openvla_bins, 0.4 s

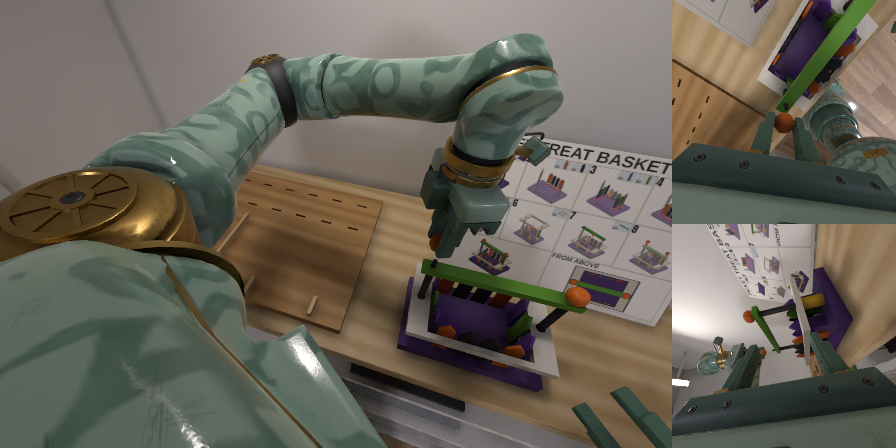R 349 239 378, -30 -69 66, 0 69 72, 70. L 150 24 417, -2 69 73, 7 72 -68, 26. Base. Head 54 47. Camera 1370, 0 -69 -73

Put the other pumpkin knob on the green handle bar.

128 128 128 128 128 128 162 130 131 130 128 128 128 0 128 128 128 128 128
